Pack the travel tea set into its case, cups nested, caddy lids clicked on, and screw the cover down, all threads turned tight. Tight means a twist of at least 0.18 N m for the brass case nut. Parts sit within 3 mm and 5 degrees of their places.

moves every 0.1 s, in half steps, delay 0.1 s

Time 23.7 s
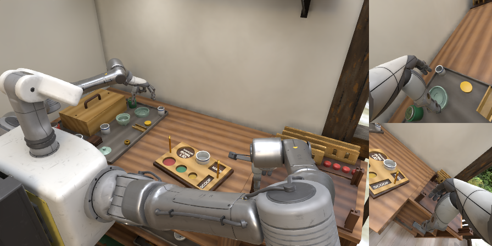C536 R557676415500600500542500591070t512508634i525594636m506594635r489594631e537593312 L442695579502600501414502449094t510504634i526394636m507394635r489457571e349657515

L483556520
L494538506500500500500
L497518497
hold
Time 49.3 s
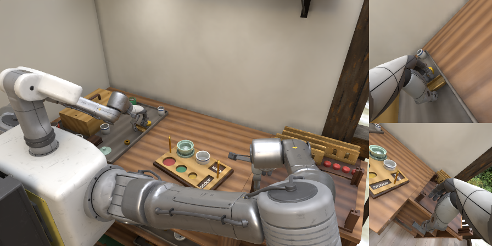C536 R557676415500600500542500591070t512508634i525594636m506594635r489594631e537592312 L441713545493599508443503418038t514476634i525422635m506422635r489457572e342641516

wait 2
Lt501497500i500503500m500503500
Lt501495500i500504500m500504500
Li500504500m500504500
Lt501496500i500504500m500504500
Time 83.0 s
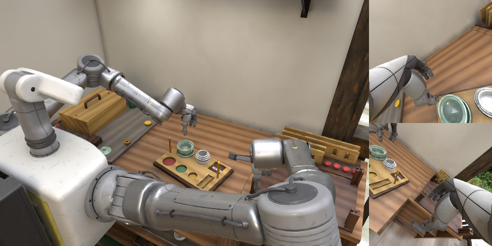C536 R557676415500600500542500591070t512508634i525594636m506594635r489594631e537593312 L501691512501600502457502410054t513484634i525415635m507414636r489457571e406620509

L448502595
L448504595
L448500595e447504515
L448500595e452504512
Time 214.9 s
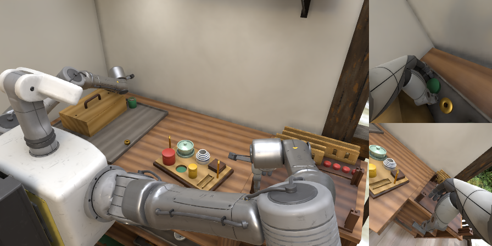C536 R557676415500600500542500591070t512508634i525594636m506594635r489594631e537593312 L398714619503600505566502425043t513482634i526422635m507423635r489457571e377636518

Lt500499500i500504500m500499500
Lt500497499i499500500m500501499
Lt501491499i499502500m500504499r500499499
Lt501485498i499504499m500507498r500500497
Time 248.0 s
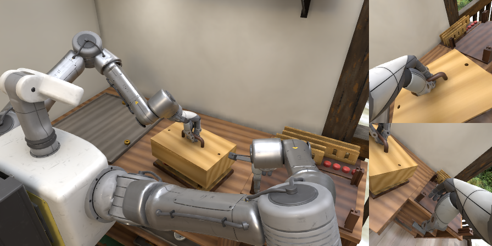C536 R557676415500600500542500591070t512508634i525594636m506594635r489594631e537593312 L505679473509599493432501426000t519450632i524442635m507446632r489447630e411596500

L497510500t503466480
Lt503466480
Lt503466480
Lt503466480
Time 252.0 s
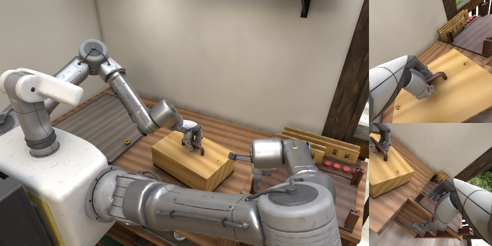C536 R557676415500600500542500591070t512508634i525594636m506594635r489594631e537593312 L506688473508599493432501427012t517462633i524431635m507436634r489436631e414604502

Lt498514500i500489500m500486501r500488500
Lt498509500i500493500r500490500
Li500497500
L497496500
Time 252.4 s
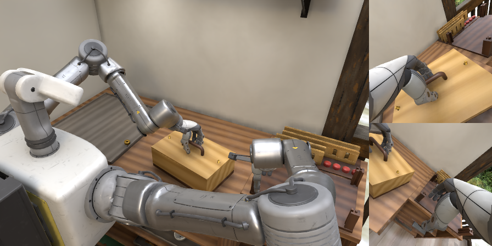C536 R557676415500600500542500591070t512508634i525594636m506594635r489594631e537593312 L506688473509599494431502428042t514477634i525419635m507420635r489421631e413604502

L497484500t500501500
L497470500e497472492
L497452497e494460489
L496436499
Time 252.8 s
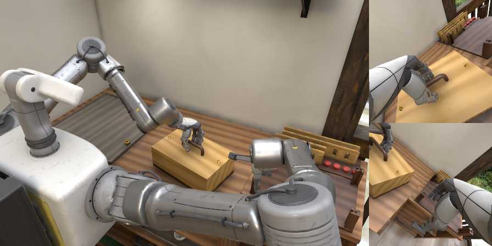C536 R557676415500600500542500591070t512508634i525594636m506594635r489594631e537593312 L506685473509599494431501428043t514479634i525419635m507419635r489419631e413601501

L486422506501498501500
L468422516501494501500
L441454530500488503500e448460505
L418496546502482504500e441482518
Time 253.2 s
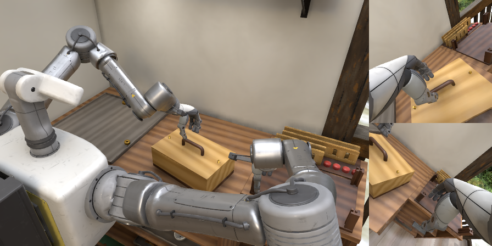C536 R557676415500600500542500591070t512508634i525594636m506594635r489594631e537593312 L501670475509599494433502426043t514479634i525419635m507419635r489419631e407591500

L407526555502478504500e438502527
L407538555502478504500e441516530
L405542553502478504500e440520528
L406540552502478504500e440522525
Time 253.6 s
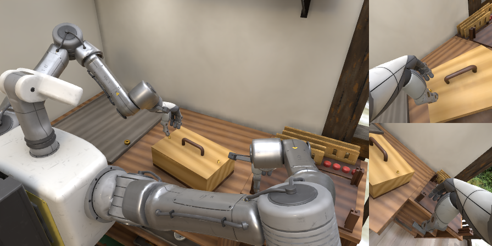C536 R557676415500600500542500591070t512508634i525594636m506594635r489594631e537593312 L483675486507600496445501417043t514479634i525419635m507419635r489419631e394590505

L406542552502478504500e438524524
L406542552502478504500e441528521
L406542552502480504500e437526520
L406542552502480504500e434528517
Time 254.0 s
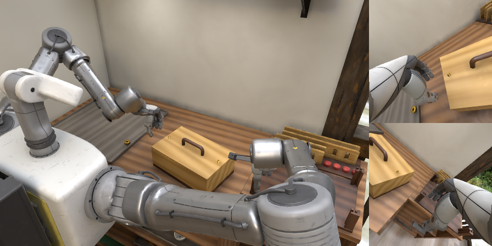C536 R557676415500600500542500591070t512508634i525594636m506594635r489594631e537593312 L463684497505600498459500409043t514479634i525419635m507419635r489419631e380595510

L408542553502478504500e434528514
L408540553502478504500e432528510
L408540553502478504500e432528507
L409542552502478504500e432526504
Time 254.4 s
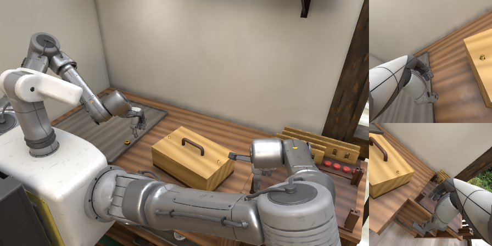C536 R557676415500600500542500591070t512508634i525594636m506594635r489594631e537593312 L444693509503600500473500404043t514479634i525419635m507419635r489419631e365600514

L422546544502482504500
L437548534500486503500
L465542519500492503500
L486534506
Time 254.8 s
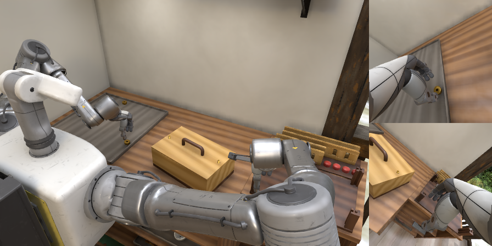C536 R557676415500600500542500591070t512508634i525594636m506594635r489594631e537593312 L429703517501600500485500401043t514479634i525419635m507419635r489419631e352607514

L499518499
L499506499
hold
hold
L499506499
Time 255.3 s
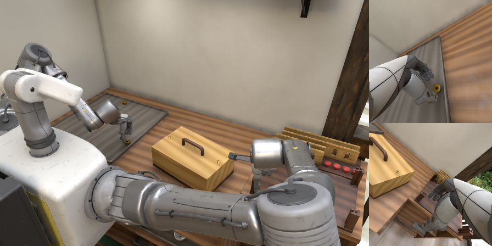C536 R557676415500600500542500591070t512508634i525594636m506594635r489594631e537593312 L429706518500600500486500401043t514479634i525419635m507419635r489419631e352611515

L499514499
L497526500
L497532500e514520505
L497530500
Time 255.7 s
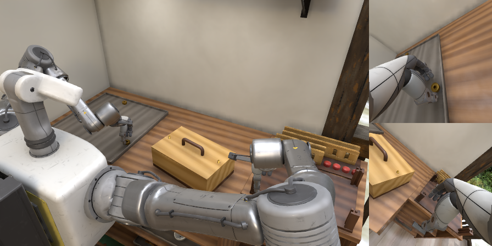C536 R557676415500600500542500591070t512508634i525594636m506594635r489594631e537593312 L429711518499600500486500401043t514479634i525419635m507419635r489419631e353613516

L499520499
hold
hold
L497498500
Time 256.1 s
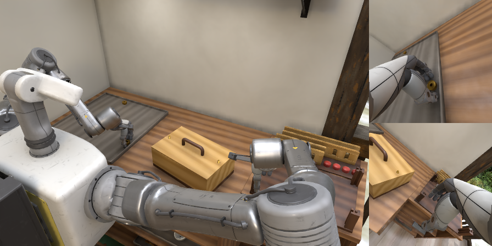C536 R557676415500600500542500591070t512508634i525594636m506594635r489594631e537593312 L429714518500600500486500401043t514479634i525419635m507419635r489419631e355616517

hold
Lt500499500i500501500m499501500r500501500
Lt501495500i500504500m499504500r500504500
Li500504500
Li500504500m500504500r500504500
Lt501497500i500504500m500504500r500504500
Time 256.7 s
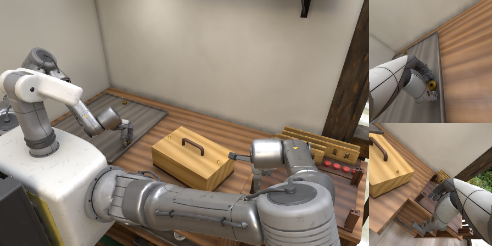C536 R557676415500600500542500591070t512508634i525594636m506594635r489594631e537593312 L429714518500600500486500401035t514475634i525423635m506423635r489423631e354616517

Lt500497500i500504500m500504500r500504500
Lt501497500i500504500m500504500r500504500
Lt501497500i500504500m500504500r500504500
Lt501497500i500504500m500504500r500504500
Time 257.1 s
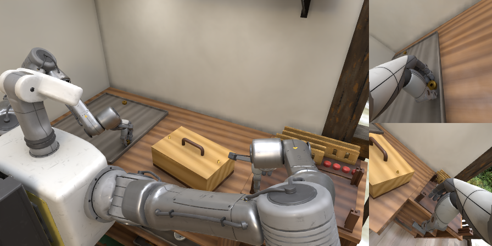C536 R557676415500600500542500591070t512508634i525594636m506594635r489594631e537593312 L429714518500600500486500401027t515471634i525428635m506428635r489428631e354616517

Lt501497500i500504500m500504500r500504500
Lt501496500i500504500m500504500r500504500
Lt499500500i500501500m501500500r500504500
Lt501487497i499506498m500502499
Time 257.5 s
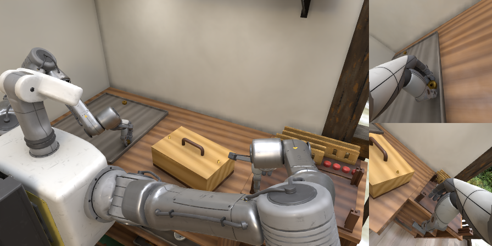C536 R557676415500600500542500591070t512508634i525594636m506594635r489594631e537593312 L429714518500600500486500401022t515470634i525431636m506431635r489433631e354616517

Lt503474491i498513495m500506497
L499498499t504466486i498518493m499510496
L499488499t503468487
L499472499t503469487i497520492m500512495r499502500
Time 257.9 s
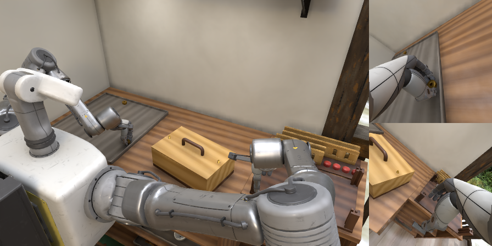C536 R557676415500600500542500591070t512508634i525594636m506594635r489594631e537593312 L429714518500600500486500401019t516466633i525432635m506431635r489435631e355616517

L499450499500498500500t503470487
L504430496500496500500t503470487e497450489
L522420488500486500500t503469487e524440490
L542422479500476500500t503469487e559442490
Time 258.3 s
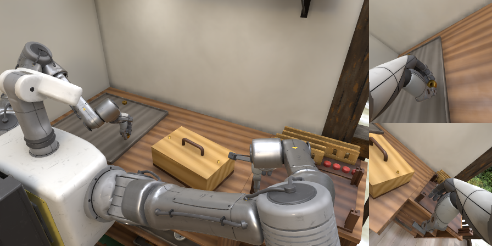C536 R557676415500600500542500591070t512508634i525594636m506594635r489594631e537593312 L430703517500600500488500401019t516466633i524431635m506431635r488437631e353609515

L559442473500468500500t503469487e589456494
L566462472500464500500t503469487e606470493
L567472470500462500500t503469487e613478489
L567474467500462500500t502469487e610482483
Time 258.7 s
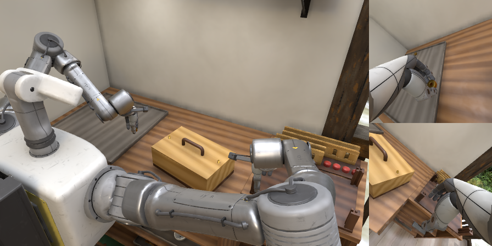C536 R557676415500600500542500591070t512508634i525594636m506594635r489594631e537593312 L442692512500600500511500401019t516466633i524431635m506431635r488437631e369600513

L566474466500464500500t502469487
L564474467500464500500t502469487
L566474469500464500500t502469487
L566474469500462500500t502470487
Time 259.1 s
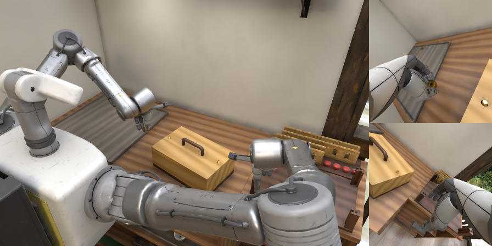C536 R557676415500600500542500591070t512508634i525594636m506594635r489594631e537593312 L457687505500600500538500407019t516466633i524431635m506431635r488437631e390597509

L566474469500462500500t502470487
L566474469500464500500t502470487e585492457
L564474470500464500500t502470487e588478443
L562476470500466500500t502470488i498520493e586466430
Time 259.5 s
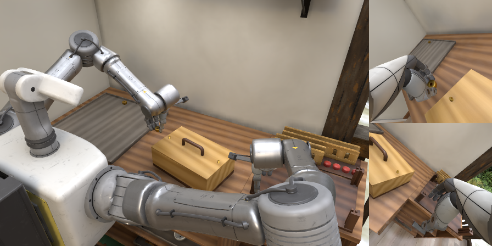C536 R557676415500600500542500591070t512508634i525594636m506594635r489594631e537593312 L471682499500600500561500421019t516466633i524431635m506431635r488437631e408595502

L549488475500472500500t502470488e574476437
L534502482500480500500t502470487e554498458
L517516491501490499500t502470487
L504522498t502470487
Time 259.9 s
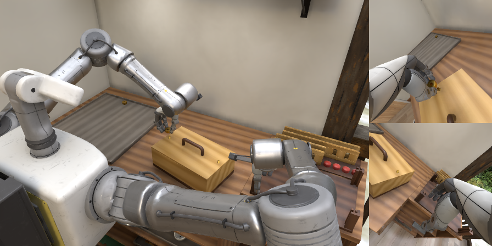C536 R557676414500600500542500591070t512508634i525594636m506594635r489594631e537593312 L481681494500600500575500434018t516466633i525432635m506431635r488437631e422591490

L497516500t501470488
L496504499499500499500t501470488
Lt501470488
L496498499500500500500t501470488
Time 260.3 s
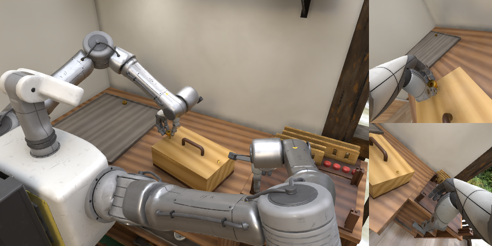C536 R557676415500600500542500591070t512508634i525594636m506594635r489594631e537593312 L481684494500600500576500434018t516466633i525431635m506431635r488437631e424593490

L497498500t501470488
L497498500t501470488
Lt501470488
L499502499t501470488
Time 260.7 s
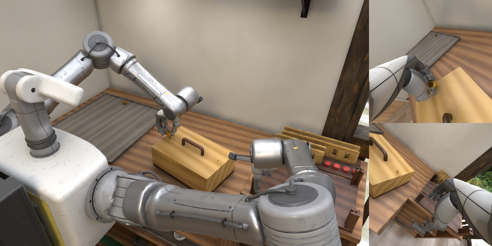C536 R557676415500600500542500591070t512508634i525594636m506594635r489594631e537593312 L481684494500600500575500434019t516466633i525432635m506431635r488437631e424593490

L500506500t501470488
L499510499t501470488
L497512500t501470488
L497512500t501470488
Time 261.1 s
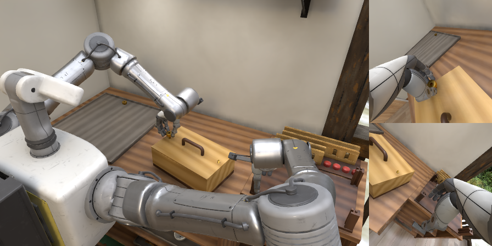C536 R557676415500600500542500591070t512508634i525594636m506594635r489594631e537593312 L482686494500600500575500434019t516466633i525432635m506431635r488437631e424594490

L497508500t501470488
Lt501470488
Lt501469487
Lt501469487
Lt501469487
L497498500500524500500t500474490i498516494m500510496
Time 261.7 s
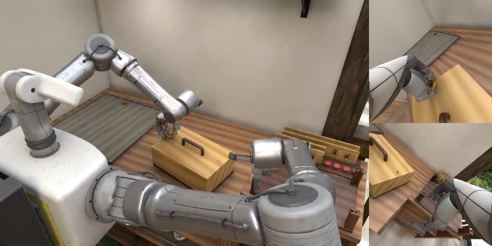C536 R557676415500600500542500591070t512508634i525594636m506594635r489594631e537593312 L481688494500600500575500434019t516467634i525432635m506431635r488437631e425595490

L499498499500568500500t500477492i498514495m500509497
L499498499499600499500t499480494i498513496m500508497e454478525
L499498499499612499500t499482494i498512496
L499498499500612497500t499482494i499511496m500507497
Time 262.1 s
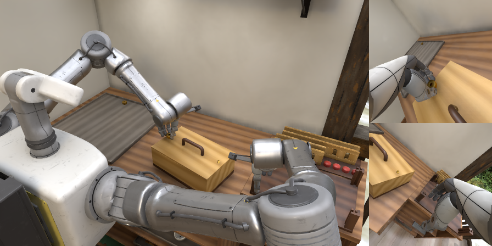C536 R557676415500600500542500591070t512508634i525594636m506594635r489594631e537593312 L481687494499600500543500410019t516467634i525432635m506431635r488437631e419592493

L499498499500612497500t499483495e418498546
L500498497499612499500t499483495i499510497
L498498496499614499500t499483495i498508497m500506498e402512548
L498498496499612499500t499484495
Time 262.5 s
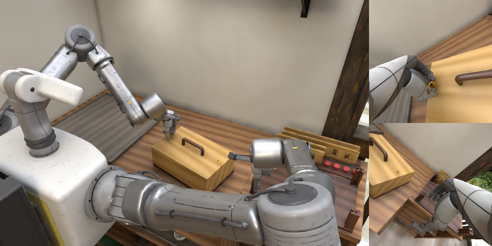C536 R557676415500600500542500591070t512508634i525594636m506594635r489594631e537593312 L481688494499600500464500407019t516468634i526433635m506432635r488437631e402591502

L498498496500612497500t499484495e412516532
L497498497498612496500t498484496i499509498
L497500497497614497500t499484495i499508498
L497500494497612500500t498484495m500505498
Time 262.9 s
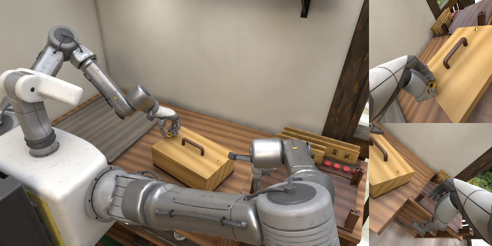C536 R557676415500600500542500591070t512508634i525594636m506594635r489594631e537593312 L481688494499600501407500463020t515468634i525433635m506432635r488437631e384593509

L500500494499606499500t498484495e590402423
L503498497498604496500t498485495m500506498e624418411
L501494499500608497500t499484496m500505499e608478445
L499496499500612500500t499482495i499505498m500503499e572540494
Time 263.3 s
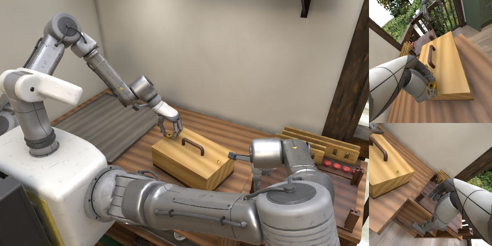C536 R557676415500600500542500591070t512508634i525594636m506594635r489594631e537593312 L481688494501600500408501539020t515470634i525434635m506433634r488437631e396577497

L496500499500612503500t499481495m500501500e547578526
L494500500500594503500t499480494e537582530
L497500500500554503500t499481495m500503499
Lt498483495i499507498e516526507
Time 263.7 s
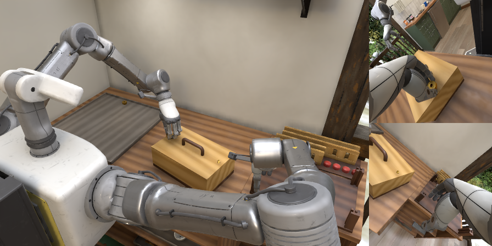C536 R557676415500600500542500591070t512508634i525594636m506594635r489594631e537593312 L481688494502600500461501592020t515469634i524433635m506432635r488437631e406588499

Lt498484495m500505498
Lt498484495
Lt499490498i500504499m500503499
L500498497501500501500t500498500i500501500m500501500e504512504
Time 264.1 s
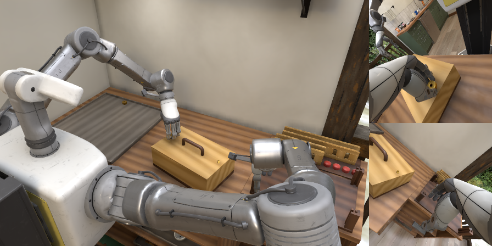C536 R557676415500600500542500591070t512508634i525594636m506594635r489594631e537593312 L481688494501600500469500595020t515469634i524433635m506432635r488437631e407590499

L501498499501486501500t500501500i500499500m500499500r500499500e485516516
L500500500500448500500e441516535
L500500500500414500500t500500499i500498500m500498500r500498500e420502534
L497496500499400499500m500498500r500498500
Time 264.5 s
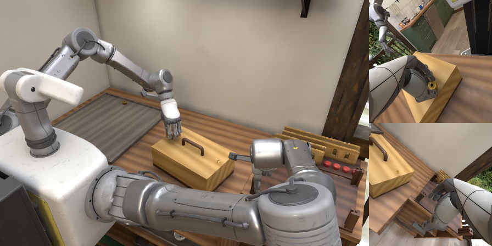C536 R557676415500600500542500591070t512508634i525594636m506594635r489594631e537593312 L481688494499600500455499589024t515471635i525432635m506432635r488436631e402592503

L497496497500398497500t500502500i500497500m500496500r500497500
L497496497501398499500m500497500r500497500
L499496499501398499500i500499500r500498500
L497498500501398499500
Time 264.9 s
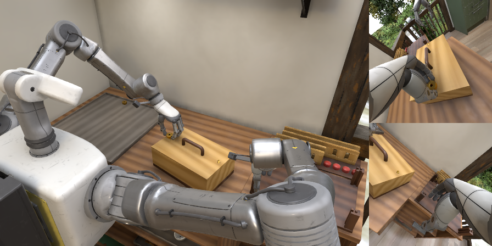C536 R557676415500600500542500591070t512508634i525594636m506594635r489594631e537593312 L481688494499600500407500537028t515473634i525429635m506428635r488433631e390585504

L496500499501398499500
L497500500501398499500i500499500m500499500r500498500e538474472
L497498500503398500500t500499500r500494500e542496482
L494500500501398501500i500498500
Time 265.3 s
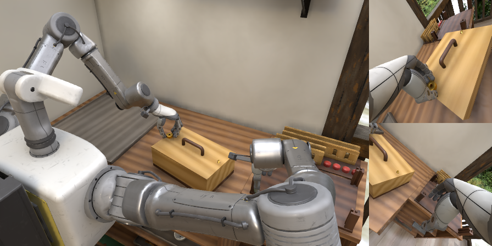C536 R557676415500600500542500591070t512508634i525594636m506594635r489594631e537593312 L482688494501600499406500465029t515473634i525429635m506427635r488432631e393578499

L493502499500398503500
L496498499503398503500e596478437
L496498499503398503500
L496498499503398503500e593494431
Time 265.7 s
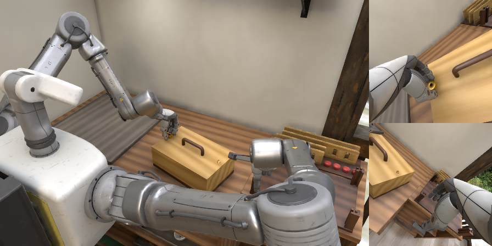C536 R557676415500600500542500591070t512508634i525594636m506594635r489594631e537593312 L481688494501600498454499411030t515473634i525427635m506427635r488426631e406576491

L496500499503398503500r501499500
L497500497503398503500
L497498497501414501500
L496498496500450503500e538516478
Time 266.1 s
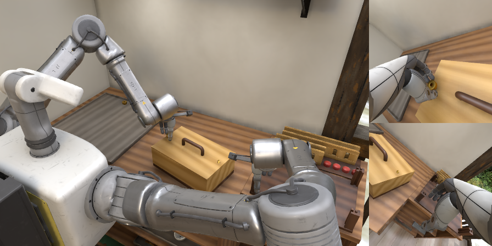C536 R557676415500600500542500591070t512508634i525594636m506594635r489594631e537593312 L481688494501600500525500403030t515472634i525427635m506427635r489426631e422577480

hold
hold
hold
Lt501497500i500501500m501502500r500502500
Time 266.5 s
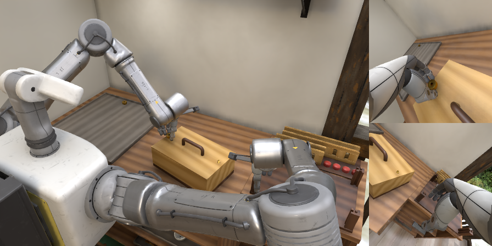C536 R557676415500600500542500591070t512508634i525594636m506594635r489594631e537593312 L481688494500600500546500411030t515472634i525427635m506427635r489425631e426578477

Lt501495500i500503500m501504500r500504500
Lt501495500
Lt501496500i500503500m500504500r500504500
Lt500501500i500498500m500504500r500504500
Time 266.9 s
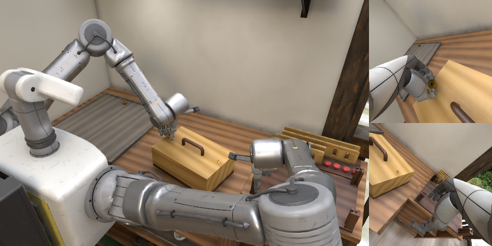C536 R557676415500600500542500591070t512508634i525594636m506594635r489594631e537593312 L481688494500600500545500411024t515469634i525428635m507430635r489429631e426578477

Lt500495499i500502500m500501500r500504500
Lt501489497i499505499m499502499
Lt501486496i499507498
L497500500501516499500t501489497i499505499
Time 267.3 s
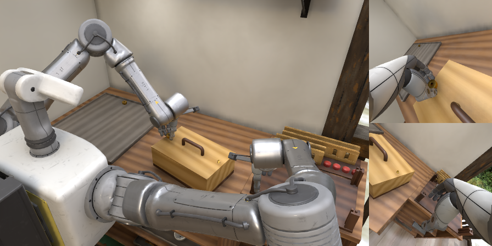C536 R557676415500600500542500591070t512508634i525594636m506594635r489594631e537593312 L481688494500600500545500411022t516468634i525429635m507430635r489433631e426578477

L499498501501552499500t501488497i499507499m500504499r500501500
L497498503500584500500t501488497
L497498503500598500500t501486496i499507498m501505498
L497498500499602499500t501483495i499508497e426494551
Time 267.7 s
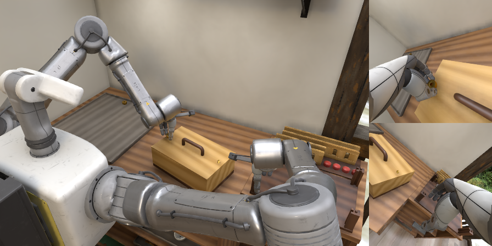C536 R557676415500600500542500591070t512508634i525594636m506594635r489594631e537593312 L481688494500600500514501401020t516467634i524430636m506431635r489434631e421576480

L497498500499602499500t501483495
L500498500499602499500t501483495e411516567
L500498500499602499500t501483495
L500498500499604499500t501483494i500507498e414530559
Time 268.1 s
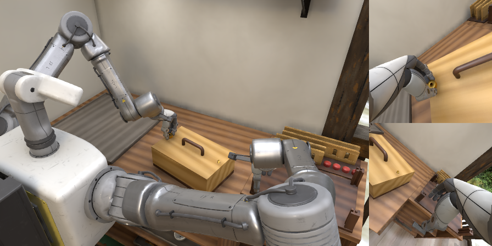C536 R557676415500600500542500591070t512508634i525594636m506594635r489594631e537593312 L481688494499600500445500417020t516467634i524431635m507431635r489434631e405576492

L500498500497602497500t501483494
L500498500497602497500t501483495
L500498500500602497500t500483495i499506499
L501496499500602497500t500483495
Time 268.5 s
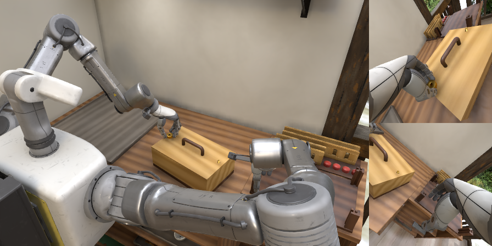C536 R556676415500600500542500591070t512508634i525594636m506594635r489594631e537593312 L481688494499600500403499475020t516467634i525431635m507431635r489434631e390581501

L501498499499602499500t501482495e521514504
L500498497497602500500t500482495
L500498497497602500500t501482495i499504498e545540507
L501498496499604499500t501482495i499505498e543568519
